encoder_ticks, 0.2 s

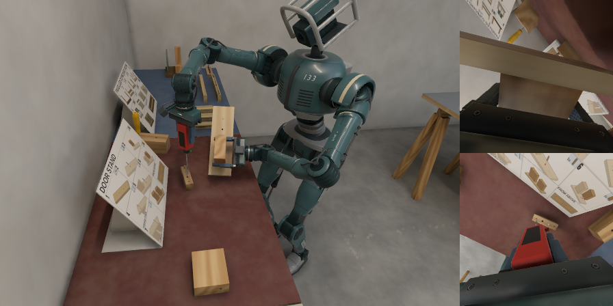R joints 109 14 -112 62 -66 85 -154, 573 -99 248, 1 -1 -100, 29 -96 1, 43. L joints 61 19 -111 107 -48 -61 -32, 436 -101 128, 76 -65 0, 51 61 -61, 100. Torso joints 388. Base. Camera 1023 692 822, -52 -63 -58, -78 62 3
3293,2210,773,2756,1297,3011,300,43,2741,2267,783,3269,1503,1354,1685,100,388,0,0,2048

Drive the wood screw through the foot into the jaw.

3295,2211,773,2758,1297,3012,302,34,2702,2284,821,3297,1501,1354,1787,90,388,0,0,2048
